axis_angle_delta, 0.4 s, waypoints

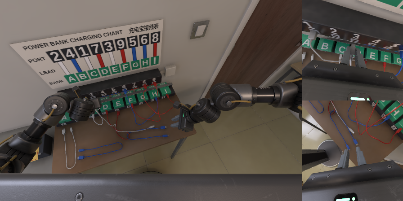R 408 -113 148, 17 44 -88, 97 -20 9, 22. L 520 313 160, 64 21 -74, 31 -95 1, 16. Base. Head 0 56. Camera 121 0 771, 56 0 -83, 0 -100 0

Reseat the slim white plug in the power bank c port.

right position: 0.0 0.0 0.0
left position: 0.4 0.1 0.0; gripper: 0.0
base: 0.0 0.0 0.0
